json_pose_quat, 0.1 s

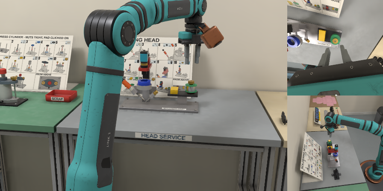R 751 -17 201, 0 0 -100, 73 -69 0, 33. Camera -568 -568 468, 82 49 -28, 51 -86 0
{"arm": {"position": [0.751, -0.017, 0.201], "rotation": [0.000, 0.918, 0.397, 0.001], "gripper": 0.033}}

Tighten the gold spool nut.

{"done": true}
